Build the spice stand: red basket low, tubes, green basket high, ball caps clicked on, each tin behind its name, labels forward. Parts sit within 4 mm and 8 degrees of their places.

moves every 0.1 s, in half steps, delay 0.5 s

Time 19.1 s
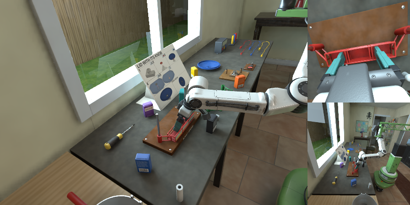C533 R515645420472594519557500582092e608587377

R522418536499496498500e487462487
R527416544499494498471e484458489
R529418552499494498500
R533424557501494497460
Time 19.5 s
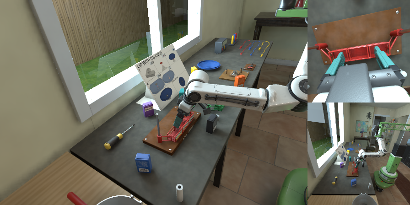C533 R515636421472594518556500583092e607583375

R538440566501494497463
R543460575499492498500
R545482582499492498500e473494521
R549502585499492498500e473502526
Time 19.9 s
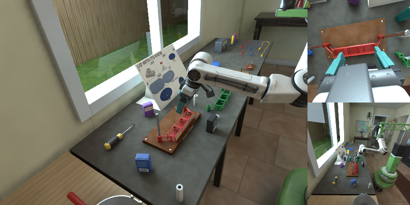C533 R520619429472595517553501585087e604576373

R547526581501492497500e478518532
R543546575501492497500e484530535
R538564566499492498500
R535576558499494498500
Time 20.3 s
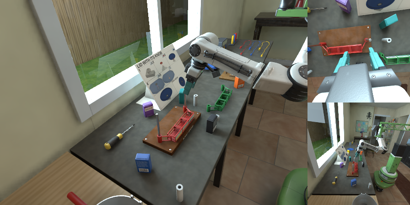C533 R529608444472595515548500588051e598573377

R530574550500496500500
R525562541500496500500
R517544527
R510528517
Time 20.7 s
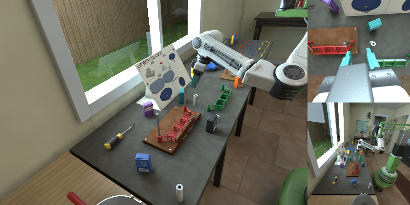C533 R538615460473595513543500590046e595578384

R505514509
R502504503
R500500500500498500500
hold
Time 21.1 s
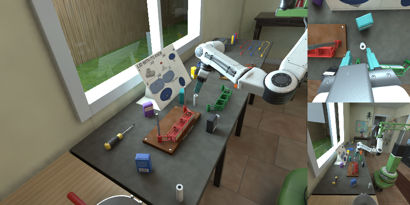C533 R545629470473596511539500592046e596587390

R500498500
hold
hold
hold
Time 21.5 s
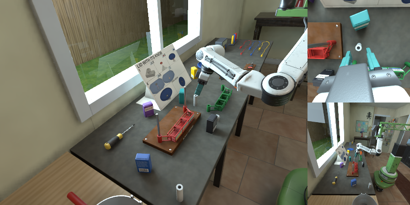C533 R545632472473596511539500592046e596588391

R499498498
hold
hold
hold
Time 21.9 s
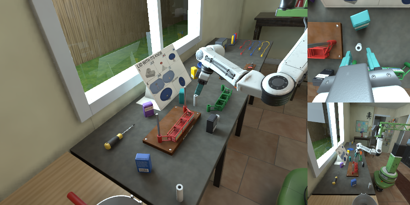C533 R545632472473596511539500592046e596588391

R498508501e497498499
R495520503
R491534505
R488544507
R487546506
R489540505500500500460
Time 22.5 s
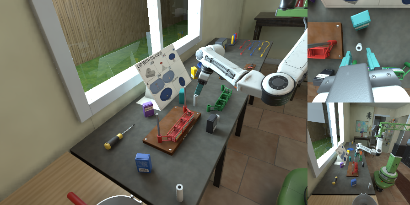C533 R545632471473596511539500592046e596588390

R492528502500500500460
R497516502500500500460
hold
hold
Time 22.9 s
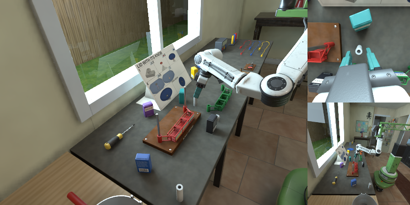C533 R543640473473596511539500592046e596591393

R500500500500500500461
hold
hold
hold
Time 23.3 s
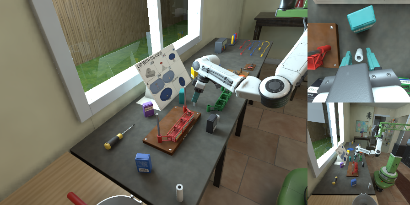C533 R542645473473596511539500592043e597593394

hold
hold
hold
R500490500
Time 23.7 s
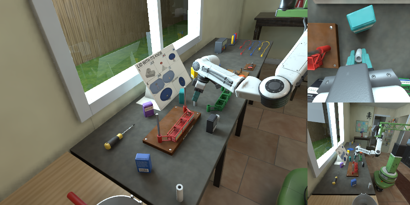C533 R541645473473596511539500592020e597593394

R499480498500502500500
R493460492e489476490
R490444487500502500500e485466486
R483424480500504500500
R478414476500506500500
R475406471500508500500
R474404469500508500500e481444481
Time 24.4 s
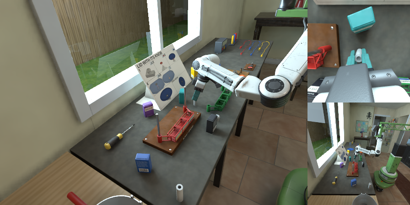C533 R541643473473596511539500592020e596591393

R473404467500506500500e481440481
R471406468500506500500e484440482
R469416465500508500500
R467430461500510500500
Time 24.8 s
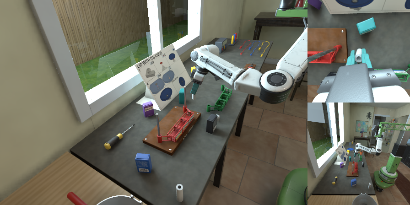C533 R537626468473596512542500591020e592581389

R467452461500508500500
R472470465500508500500
R479490473
R485500483500504500500
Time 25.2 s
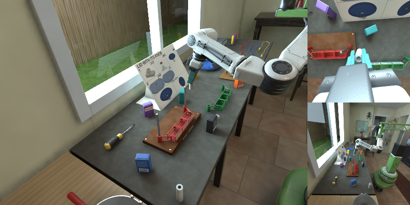C533 R531606462474596514547500588020e589569385

hold
R499500498
hold
hold
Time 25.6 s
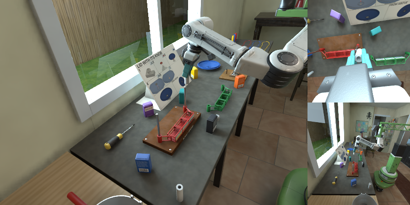C533 R525597454475596515553500585020e589565383

R500500500
hold
hold
R501500502
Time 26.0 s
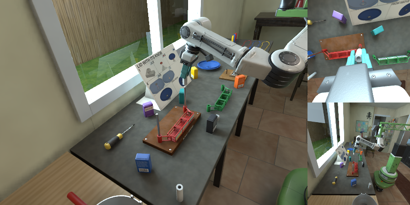C533 R523597452476596516554500584020e589565383

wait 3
R500504500
R500510500
R502516499
R502518499
R500518500
R500514500
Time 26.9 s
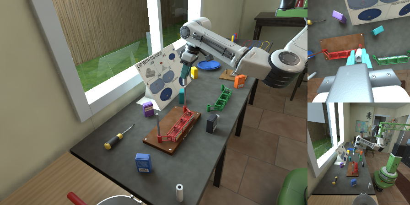C533 R523597453476596516554500584020e589565383

hold
hold
R500500500
hold
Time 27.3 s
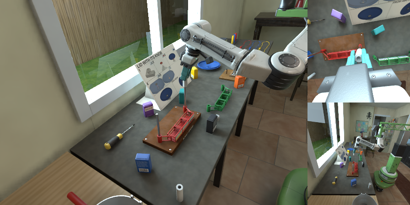C533 R524601453476596516554500584020e590568383

hold
R500508500
R500520500
R500538500e508516498
R503554501e512524500
R500564500e514532501
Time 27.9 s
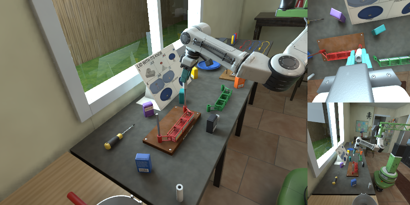C533 R523603453476596516554500584020e590568383

R500566500
R502566499
R500562500
R500554500
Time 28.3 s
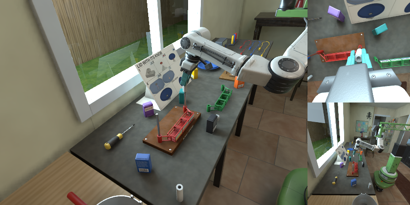C533 R523610453476596516554500584020e592572383

R501540502
R502524499
R500514500
hold
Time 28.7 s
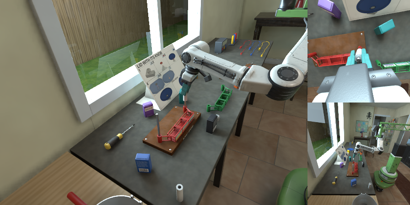C533 R523624453476596516554500584020e595579384

hold
hold
R502500499500500500516
hold
